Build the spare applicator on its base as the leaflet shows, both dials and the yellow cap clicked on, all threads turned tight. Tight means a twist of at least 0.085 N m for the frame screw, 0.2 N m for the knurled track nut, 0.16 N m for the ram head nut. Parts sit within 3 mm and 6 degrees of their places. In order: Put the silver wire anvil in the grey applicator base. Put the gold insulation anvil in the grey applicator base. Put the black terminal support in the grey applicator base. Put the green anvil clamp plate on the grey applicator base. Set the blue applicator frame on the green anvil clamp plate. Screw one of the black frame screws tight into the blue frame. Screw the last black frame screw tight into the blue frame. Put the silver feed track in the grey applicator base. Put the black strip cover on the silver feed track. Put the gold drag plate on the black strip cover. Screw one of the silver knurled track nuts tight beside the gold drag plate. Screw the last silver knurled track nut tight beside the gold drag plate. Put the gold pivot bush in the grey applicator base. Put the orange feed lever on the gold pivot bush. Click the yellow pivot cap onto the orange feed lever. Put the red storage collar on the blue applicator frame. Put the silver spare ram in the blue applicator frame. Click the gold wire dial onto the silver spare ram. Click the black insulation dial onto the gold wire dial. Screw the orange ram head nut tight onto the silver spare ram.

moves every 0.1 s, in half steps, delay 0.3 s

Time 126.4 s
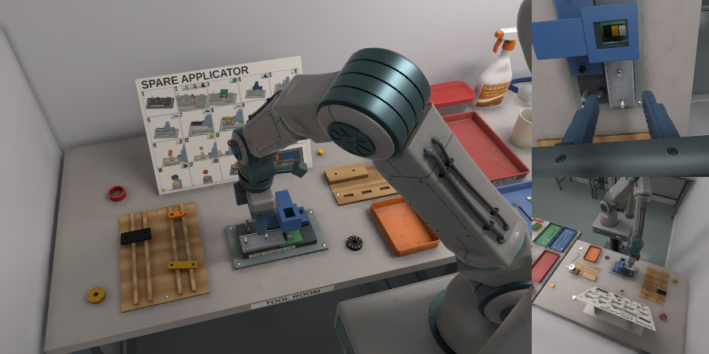C546 R489697398500600500523500403047e525577345

B486500515
B471499532
R501498493 B457498549
B446497561
R500498496 B440496565
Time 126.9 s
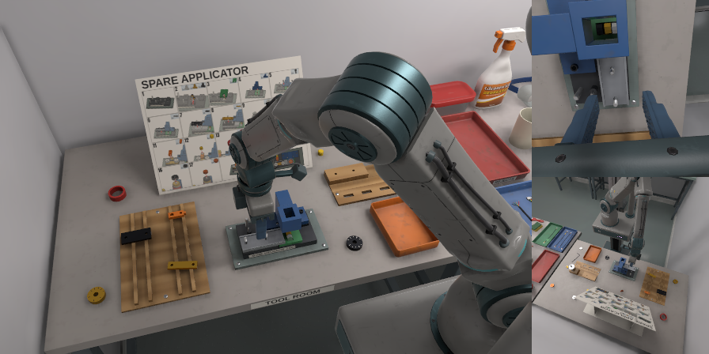C546 R488697389500600500527500404047e526577337

B439496566
B442496562
B449497554
B460498541
R500500504 B475499525
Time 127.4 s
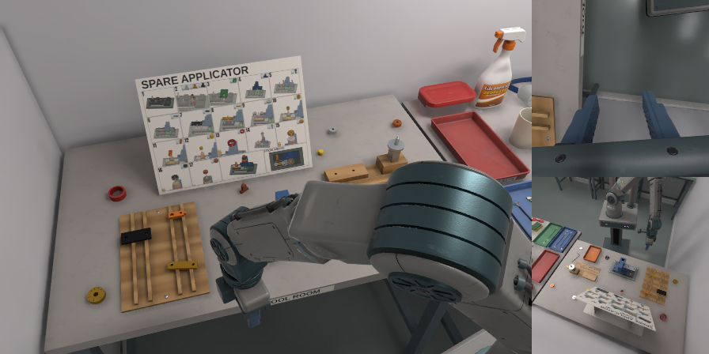C546 R485697335500600500548500412047e534577294

B491499510
R499502507 B507500509
B521500521
B533501540
R499500498 B544502556
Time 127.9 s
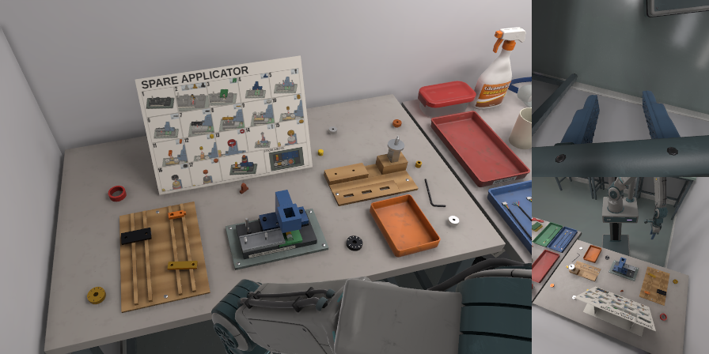C546 R487696315500600500556501417047e539577278

B553503568
B560504574
B564505578
R499500498 B566505579
B564505575
